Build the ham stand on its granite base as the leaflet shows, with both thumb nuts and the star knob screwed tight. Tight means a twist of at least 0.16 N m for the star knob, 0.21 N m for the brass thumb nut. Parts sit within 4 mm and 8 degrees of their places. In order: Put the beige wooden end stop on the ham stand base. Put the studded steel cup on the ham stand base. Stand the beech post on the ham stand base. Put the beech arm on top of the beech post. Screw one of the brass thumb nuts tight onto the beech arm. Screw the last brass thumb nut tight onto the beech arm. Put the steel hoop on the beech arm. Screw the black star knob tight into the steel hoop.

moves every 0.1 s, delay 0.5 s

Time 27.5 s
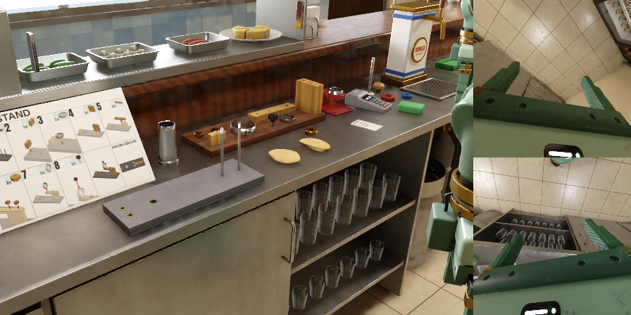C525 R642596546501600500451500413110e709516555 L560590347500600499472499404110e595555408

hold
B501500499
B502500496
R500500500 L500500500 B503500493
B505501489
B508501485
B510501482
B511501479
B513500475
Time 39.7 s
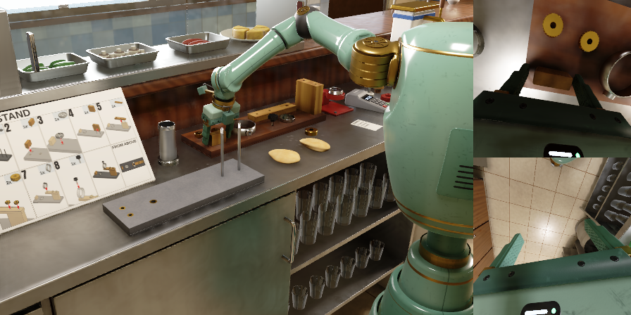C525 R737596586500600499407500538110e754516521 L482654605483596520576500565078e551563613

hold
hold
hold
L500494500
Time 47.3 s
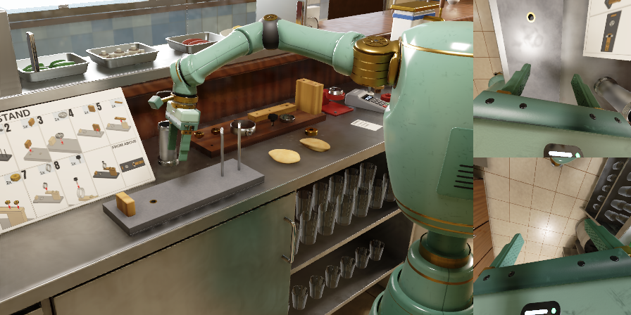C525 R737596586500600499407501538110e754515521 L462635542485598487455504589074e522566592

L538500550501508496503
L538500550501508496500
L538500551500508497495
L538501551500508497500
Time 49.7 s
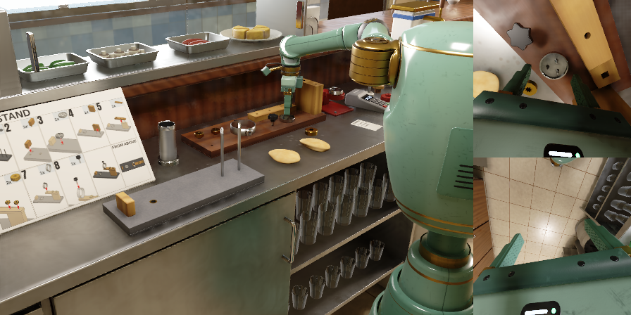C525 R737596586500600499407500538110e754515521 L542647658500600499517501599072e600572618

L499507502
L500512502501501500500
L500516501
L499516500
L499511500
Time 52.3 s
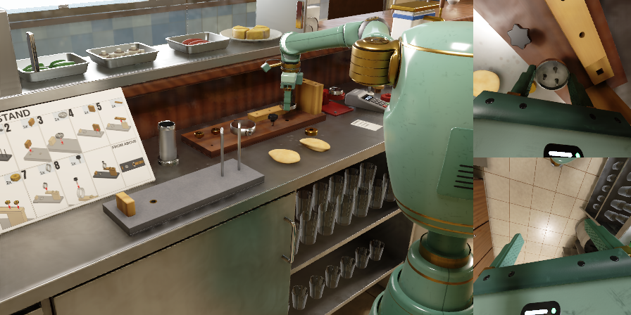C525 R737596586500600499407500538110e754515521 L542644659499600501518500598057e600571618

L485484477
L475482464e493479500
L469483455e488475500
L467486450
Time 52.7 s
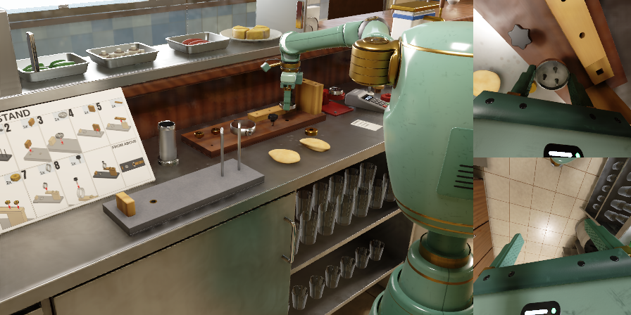C525 R737596586500600499407500538110e754515521 L542643658499600501518500598057e600570618

L466489449
L466490449499500500500
L466492449
L466493449
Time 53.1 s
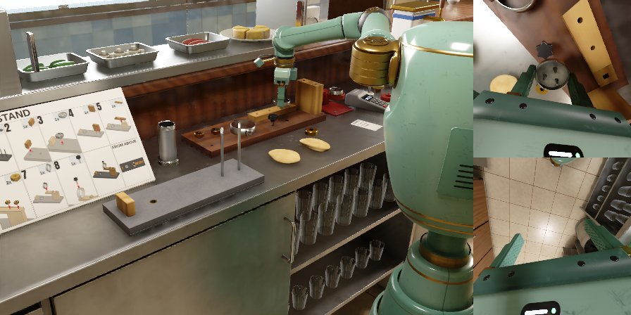C525 R737596586500600499407500538110e754515521 L534636647499600501517499598057e600564617

L465494449
L465494449e459487495
L466496449e456487492
L466496449e454490489
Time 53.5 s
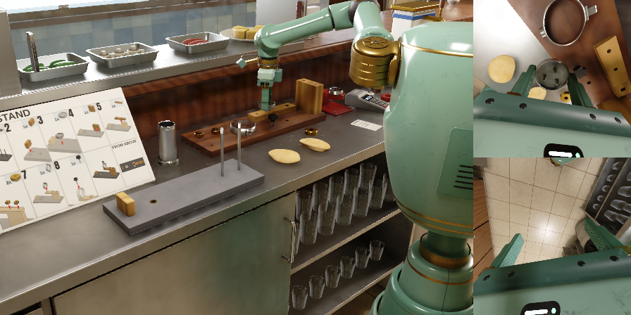C525 R737596586500600499407500538110e754516521 L520632625500600501517499598057e591555617

L466497449e452491485
L466498450e452494482
L465498450
L465499449
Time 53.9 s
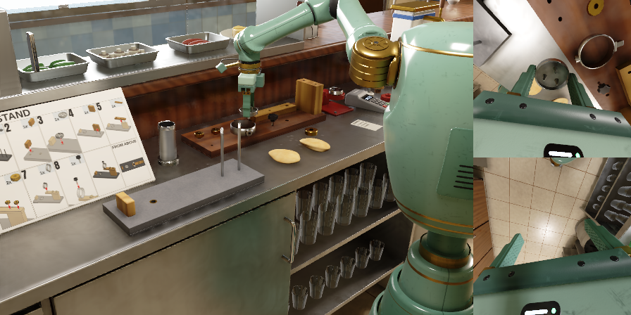C525 R737596586500600499407500538110e754516521 L505630602500600501517500598057e575549616

L465500449
L465501450
L465502449
L465504449
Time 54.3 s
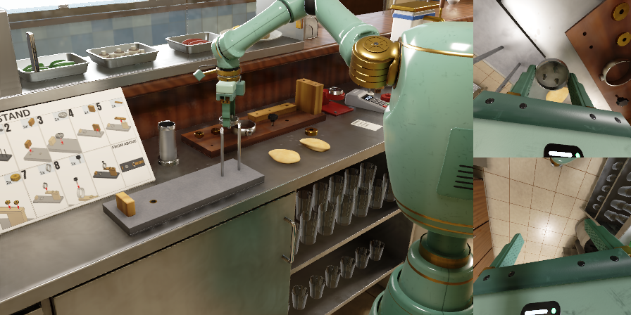C525 R737596586500600499407500538110e754516521 L491629579500600500517500598057e554545609

L465505449
L465506450
L465509450500499501500
L466513451
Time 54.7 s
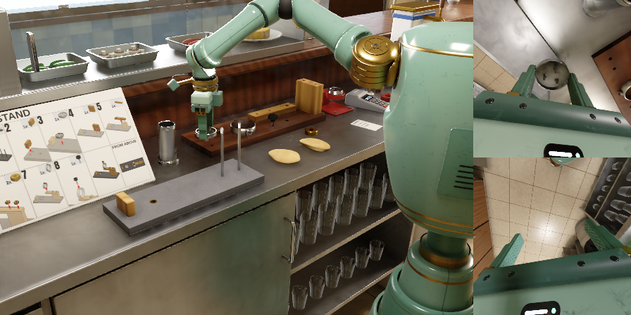C525 R737596586500600499407500538110e754516521 L476630556500600500517500598057e533546597

L468518454
L472522461
L481525474
L489524487
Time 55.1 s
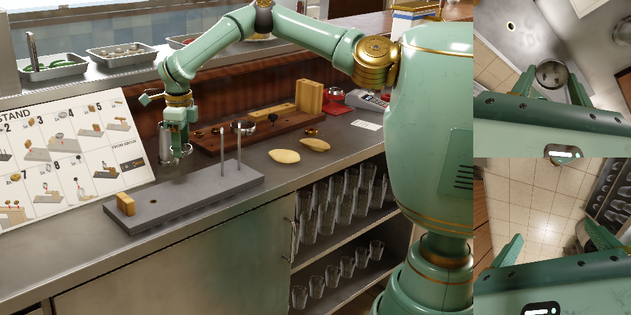C525 R737596586500600499407500538110e754516521 L462633534501600500517500598057e516553580

L495516496
L498507500
hold
hold
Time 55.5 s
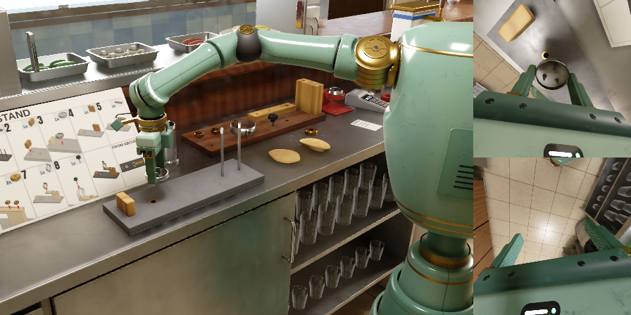C525 R737596586500600499407500538110e754516521 L450642515502600499517500599057e506567560

hold
hold
hold
hold
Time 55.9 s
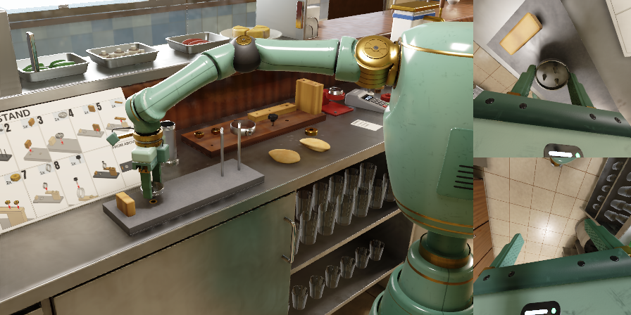C525 R737596586500600499407500538110e754516521 L448649512500600499517501599057e504572554

L500498501
hold
L500499500
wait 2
L501503499
L501507499
L500507499
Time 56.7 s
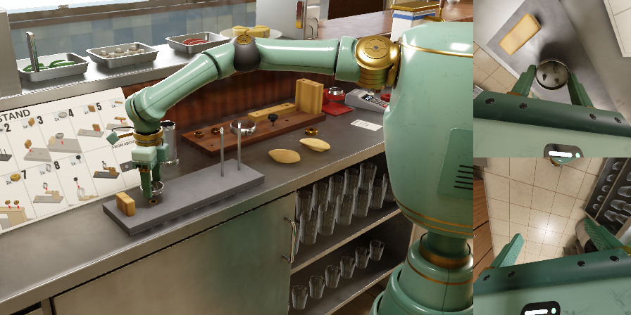C525 R737596586500600499407500538110e754516521 L448648513500600499517501599057e504572554

L500506499
L500506500
L500506500
L500506500
L500506500
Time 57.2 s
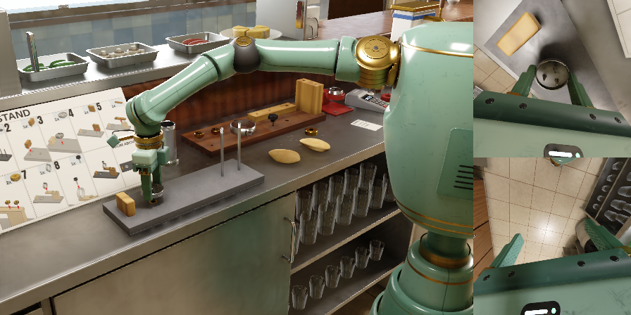C525 R737596586500600499407500538110e754516521 L448651513500600499517501599057e504572553

L500505500
L501505500
L501503500
hold
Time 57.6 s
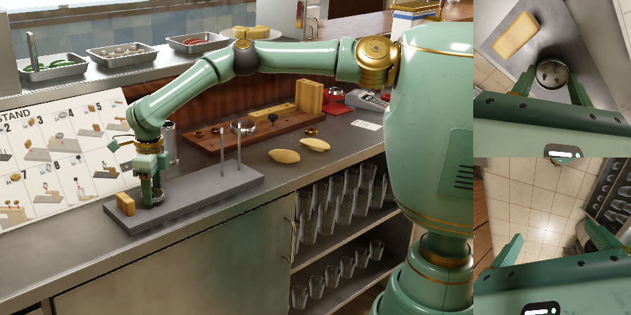C525 R737596586500600499407500538110e754516521 L448654512500600499517501599057e504574552

hold
L500501499500500500517
hold
hold
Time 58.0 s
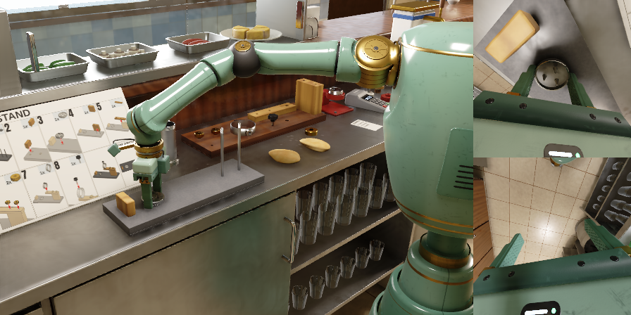C525 R737596586500600499407500538110e754516521 L448656513500600499517501599057e504574551

L500500500
L500499500
L500495500
L501490501
L506480507500501499500
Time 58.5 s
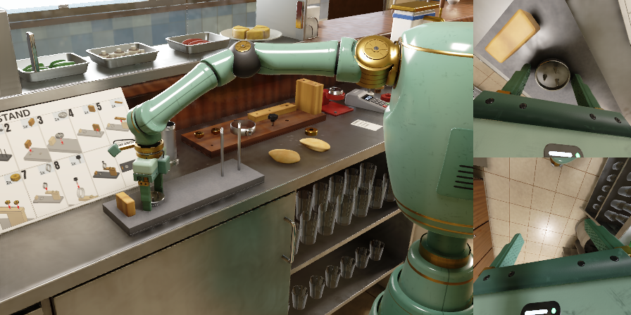C525 R737596586500600499407500538110e754516521 L448656512500600499517501599074e504575551

L511471515500503499500
L521471530500504500500
L530476543500505500500
L535479550500506499500
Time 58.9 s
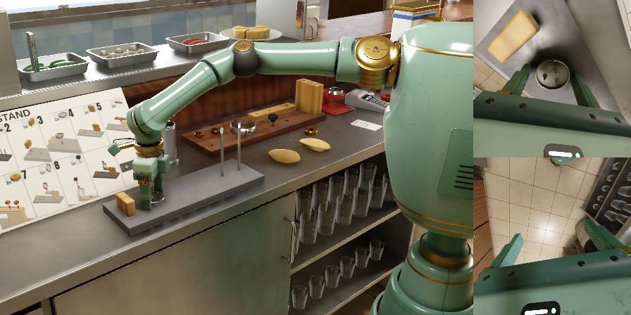C525 R737596586500600499407500538110e754516521 L448655512500600499517501599074e504574551

L537482551500506499500
L537484551500507499500
L537485551500507498500
L537486551500506498500
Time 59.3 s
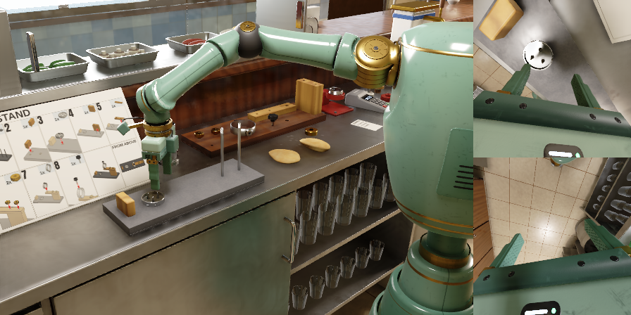C525 R737596586500600499407501538110e754516521 L454644522500600499521501598074e507565562

L537487551500506499500
L537488551501506499500
L536488551501506499500
L536488552500506499500
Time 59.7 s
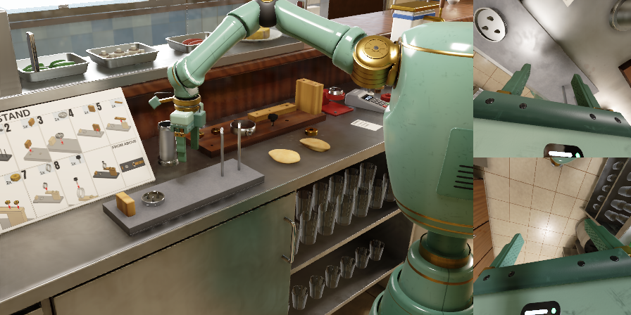C525 R737596586500600499407501538110e754516521 L469636544499600499531501595074e519549582

L537489551500506499500
L537490551500506499500
L537490551500506499500
L537491551500506499500
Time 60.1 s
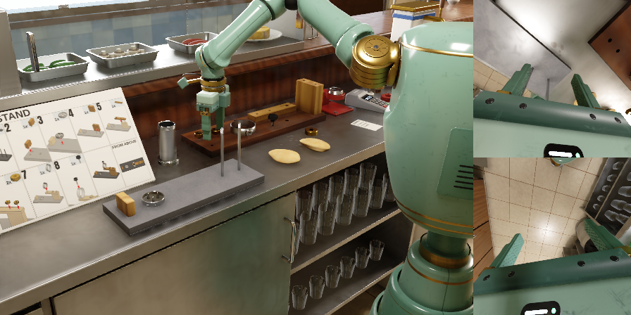C525 R737596586500600499407501538110e754516521 L485631567499600500539500592074e537540597

L536491550500506499486
L536491551500507499500
L536492552500506499500
L536492552501506500500
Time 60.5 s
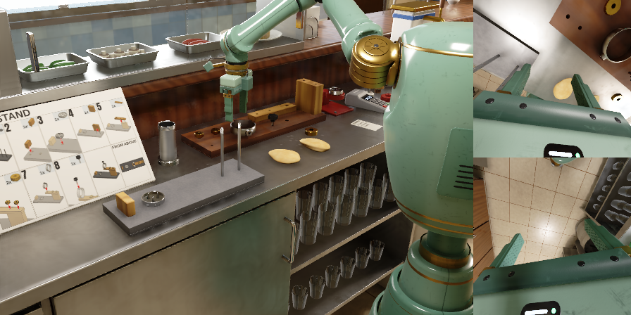C525 R737596586500600499407501538110e754516521 L500626590499600500547500588074e559537607

L536492551501506500500
L537493551500506499500
L536494552500506499500
L536495552501506500500
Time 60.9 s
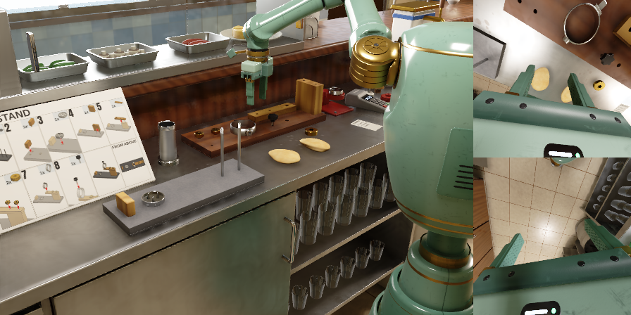C525 R737596586500600499407501538110e754516521 L515622613500600499555501584060e580538612

L536495552501506500500
L536495552501506499500
L536496551501506499500e502511503
L536497552501506500500e497513505
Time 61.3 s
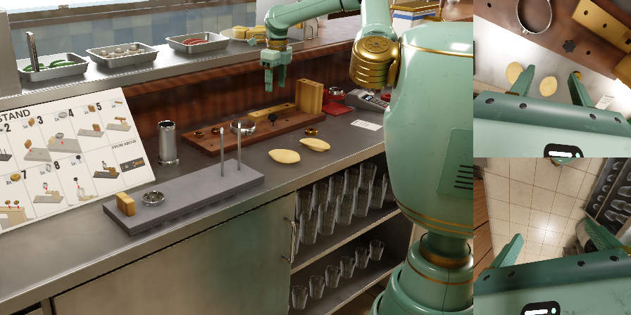C525 R737596586500600499407500538110e754516521 L531619636500600499562501578060e595541612

L535499551501506500500e490517508
L532503547501505499500
L527507540501505499500
L518511527
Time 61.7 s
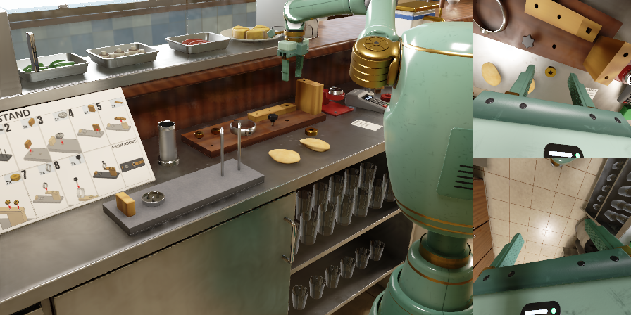C525 R737596586500600499407500538110e754516521 L546617659500600499569500572060e601547613

L509515514502502499500
L503512506
L500507502
hold
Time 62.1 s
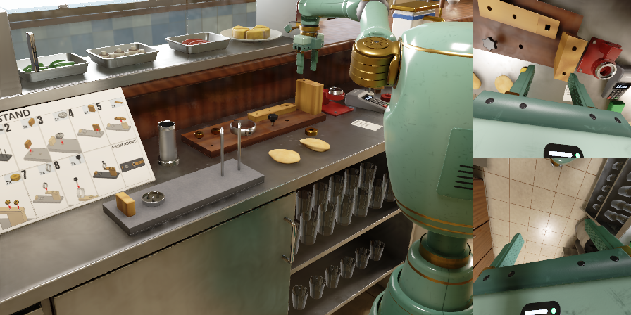C525 R737596586500600499407500538110e754516521 L561618680500600499575501566060e597555616

hold
hold
hold
hold
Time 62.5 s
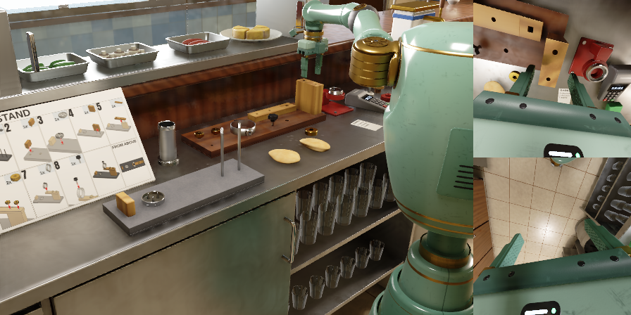C525 R737596586500600499407500538110e754516521 L564623686500600500577500564060e592562619

hold
L500500499
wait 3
L499506498
L498513498499500501500
L499518499
L499520499
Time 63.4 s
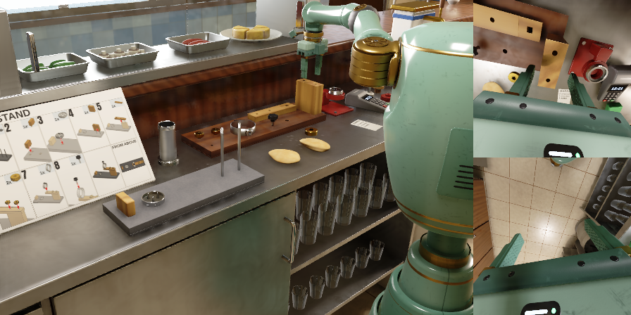C525 R737596586500600499407500538110e754516521 L564623686500600500577500564060e592562619

L500521499
L500520499
L500515500
L499510500
hold
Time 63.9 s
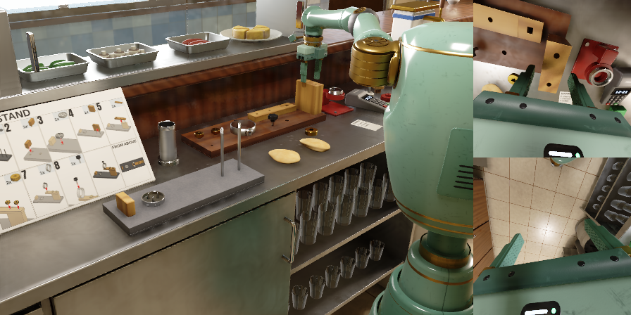C525 R737596586500600499407500538110e754516521 L564628685499600499577501564060e592565619

L500501499
hold
L500499500500500500466
hold
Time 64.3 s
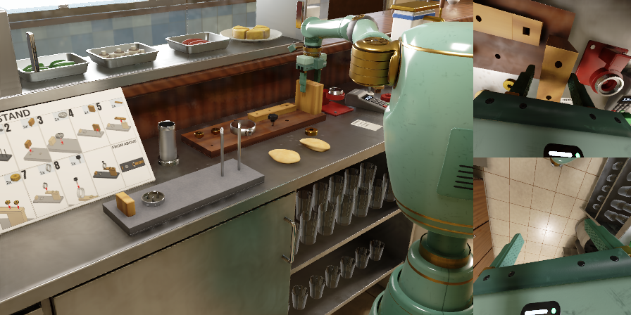C525 R737596586500600499407500538110e754516521 L564637685499600499577501564060e592570619

hold
hold
hold
L500494499
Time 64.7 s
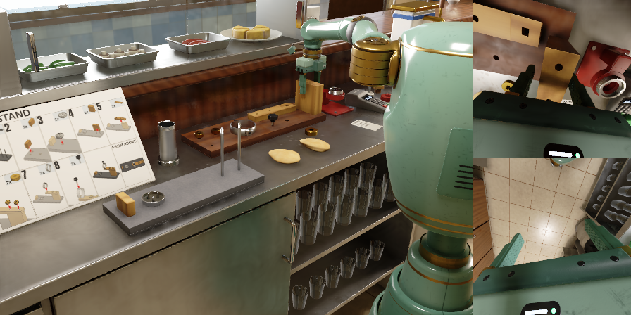C525 R737596586500600499407500538110e754516521 L564638685499600499577501564060e592571619

L500488499
L500479500
L500472500
L500474500
L500482499
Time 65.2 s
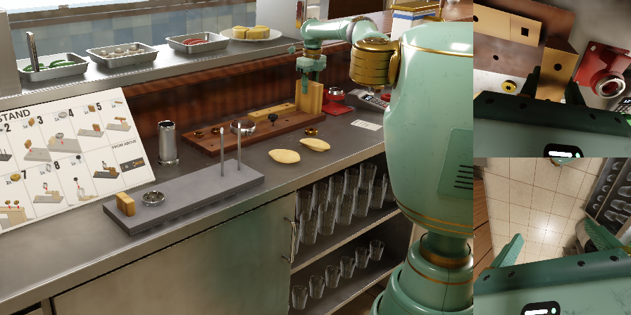C525 R737596586500600499407500538110e754516521 L564638685499600499577501564040e592571619

L500490499
L500496499
hold
hold
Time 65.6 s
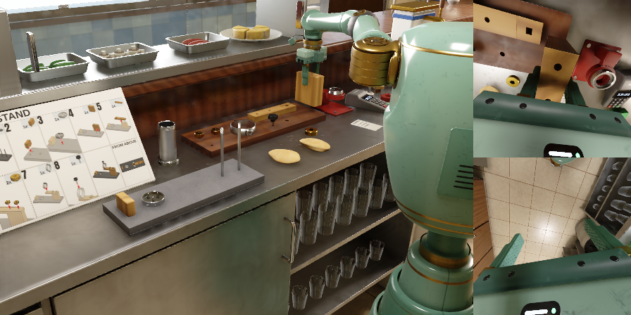C525 R737596586500600499407500538110e754516521 L564629685499600500577501564040e592566619

L498497496501498500500
L495495490501496500500
L489490478500493500500
L482487467499489500500e519477491
L477484457499486500500e519474489
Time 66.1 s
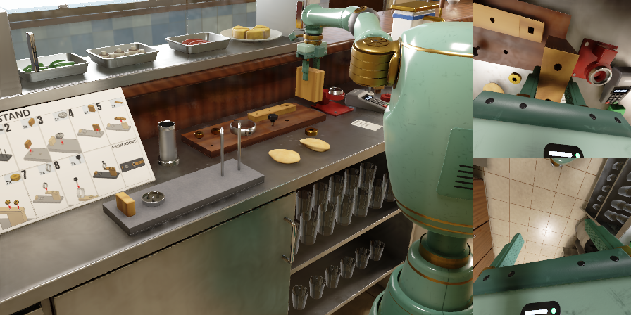C525 R737596586500600499407500538110e754516521 L564626685499600499577501564040e592564619

L473483449499483500500e518475488
L471482446499482501500e515477488
L471483446499482501500e508479490
L471481446499481500500
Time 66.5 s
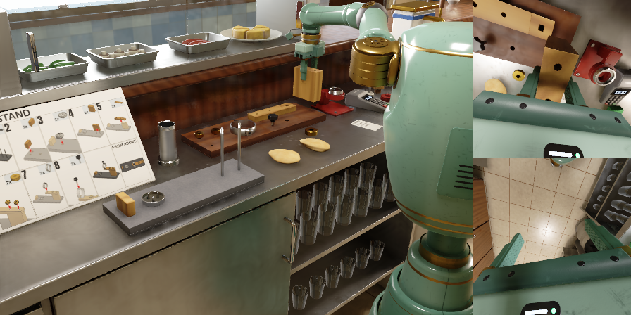C525 R737596586500600499407500538110e754516521 L560623679500600500571500570040e597560617

L471482445499481500500
L471482446499482500500
L471483446499482500500
L470484447499481500500
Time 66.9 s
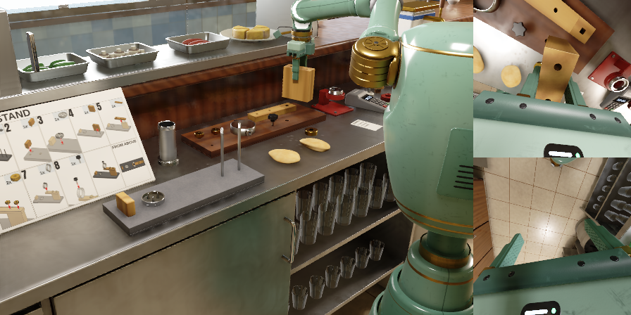C525 R737596586500600499407500538110e754516521 L549616657499600501551500586040e605549613

L470484446499481500500e481483497
L470484446499482500500e477481496
L470484446499481500500e473482496
L470485446499481500500
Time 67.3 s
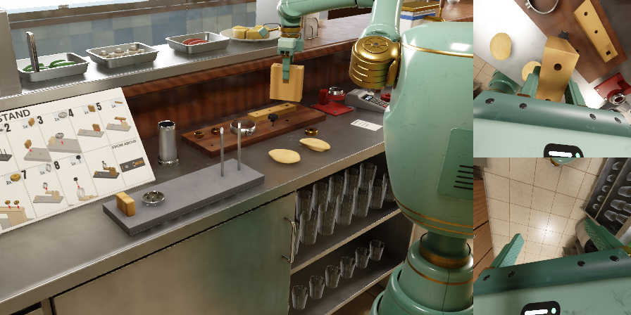C525 R737596586500600499407500538110e754516521 L537609633500600501525499597040e605541609

L470485446499482500500
L470486446499482501500
L470487445500481501500
L470488444500481500500
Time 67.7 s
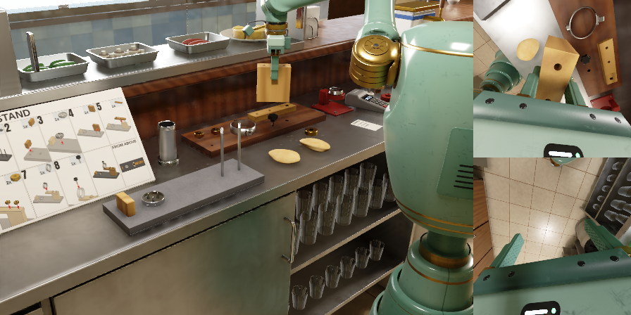C525 R737596586500600499407500538110e754515521 L525603610500600500497500600040e597533607

L470490445499482500500
L469493446499482500500e454493484
L472497450499483500500e455496482
L479505462499486501500
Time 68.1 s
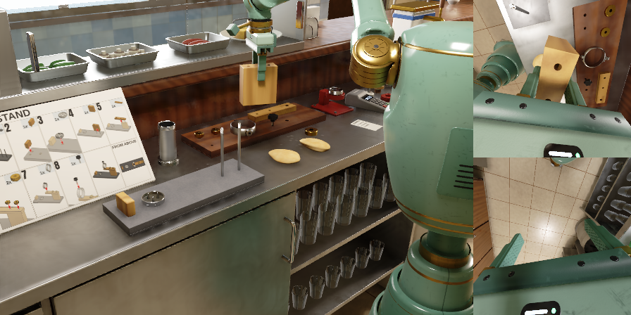C525 R737596586500600499407500538110e754515521 L512597586500600500469500595040e583527605

L486511475499491501500
L493510488499495501500
L498506496
L500502499500500500500
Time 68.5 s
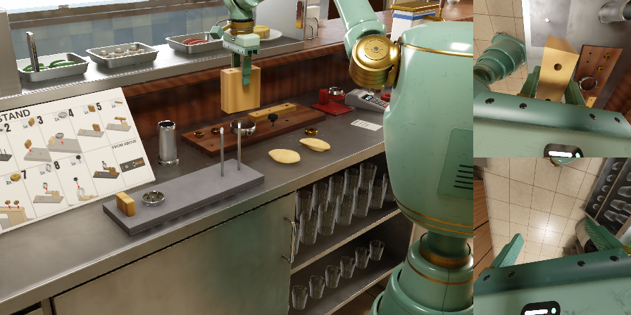C525 R737596586500600499407500538110e754516521 L500594562501600500444500583040e564523599

hold
hold
hold
L500502500
